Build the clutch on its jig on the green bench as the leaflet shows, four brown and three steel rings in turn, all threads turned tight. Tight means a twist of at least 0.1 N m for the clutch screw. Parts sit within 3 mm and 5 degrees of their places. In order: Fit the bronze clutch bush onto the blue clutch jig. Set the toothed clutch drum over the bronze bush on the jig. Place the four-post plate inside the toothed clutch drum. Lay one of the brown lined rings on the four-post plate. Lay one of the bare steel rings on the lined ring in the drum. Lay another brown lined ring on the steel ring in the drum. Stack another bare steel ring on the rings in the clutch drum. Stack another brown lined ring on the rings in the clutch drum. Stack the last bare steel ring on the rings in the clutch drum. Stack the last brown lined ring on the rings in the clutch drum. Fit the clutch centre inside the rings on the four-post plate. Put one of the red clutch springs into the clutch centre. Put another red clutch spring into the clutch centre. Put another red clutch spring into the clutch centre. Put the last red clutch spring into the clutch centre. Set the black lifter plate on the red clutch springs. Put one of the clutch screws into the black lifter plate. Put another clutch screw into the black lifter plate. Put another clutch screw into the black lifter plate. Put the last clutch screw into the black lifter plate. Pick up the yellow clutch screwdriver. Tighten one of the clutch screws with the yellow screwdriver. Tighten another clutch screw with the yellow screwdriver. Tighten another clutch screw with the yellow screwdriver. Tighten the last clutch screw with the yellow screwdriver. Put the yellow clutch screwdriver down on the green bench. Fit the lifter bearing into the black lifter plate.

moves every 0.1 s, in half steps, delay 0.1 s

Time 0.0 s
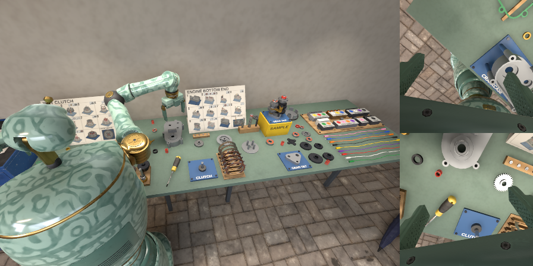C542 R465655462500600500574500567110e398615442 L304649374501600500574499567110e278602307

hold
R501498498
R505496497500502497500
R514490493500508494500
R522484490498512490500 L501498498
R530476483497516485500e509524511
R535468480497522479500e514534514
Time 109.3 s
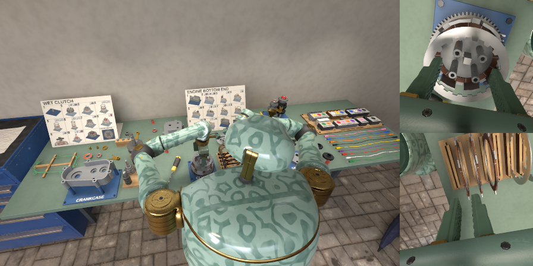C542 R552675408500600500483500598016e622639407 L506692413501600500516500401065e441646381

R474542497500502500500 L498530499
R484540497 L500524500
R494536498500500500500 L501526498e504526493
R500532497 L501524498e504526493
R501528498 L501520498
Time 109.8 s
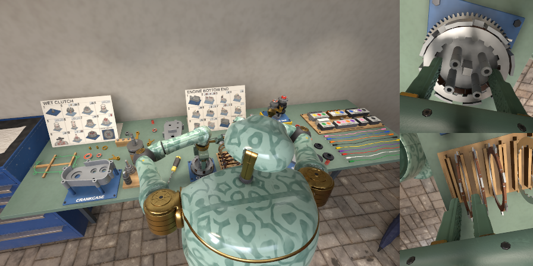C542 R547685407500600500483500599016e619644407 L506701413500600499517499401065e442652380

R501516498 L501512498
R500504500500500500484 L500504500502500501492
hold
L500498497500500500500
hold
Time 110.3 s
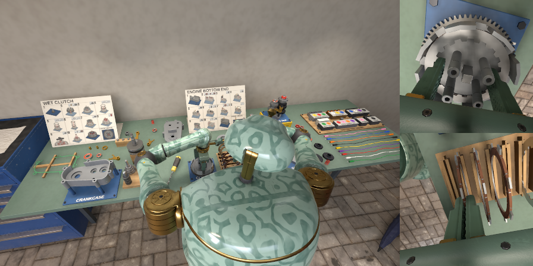C542 R547689407500600500483500599002e619646407 L506704413500600500517500401057e442655379

L500496500
L500478500
R500496500 L501454498501498498500
R500476500 L505424497501492496500
R498450499 L509402495502482491500
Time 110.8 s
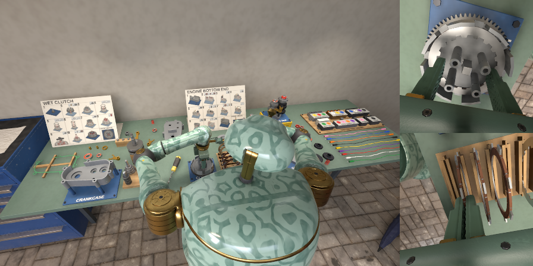C542 R547689407500600499483501599002e619646407 L506697412501600500518500402057e441652380

R498416499 L518388491504464485500e485428506
R497396497499502502500 L523390488507450480506
R494394500492506504500 L527390489512442476500
R490412502482510506500 L527392489514442478500
R484438507471516507500 L526394491515442479500e491426492
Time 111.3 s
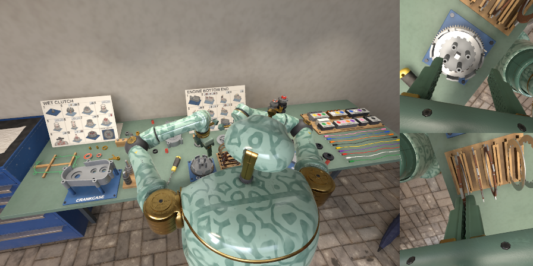C542 R546666408499600496485504599002e617633409 L512669410514598510554501416063e437633381

R477460512461522509500 L525400492515446482500e496430492
R470480514451526511500 L518422494514458486500
R466494516447530513500 L514446496511472491500
R463504519443532515500 L507472498504486495500
R462508520442534514500
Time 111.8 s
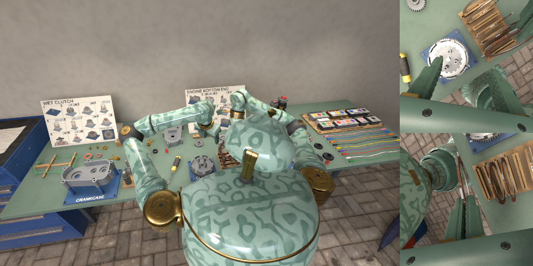C542 R539659411485590458505543590002e612635410 L516649409520594528581501442063e437616379

R464510522442534514500
R462510520444534513500 L498500499500500500500
R462510523444532513500
R461508525444532513500
R465506523450530513500 L501500498
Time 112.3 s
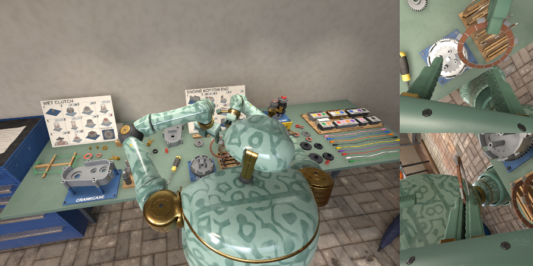C542 R530661417460555427519583552002e604649410 L516649409519594528582500442063e437615379

R473504519460524511500e475548487
R487502510476514506500
R496500502
R498498499
hold
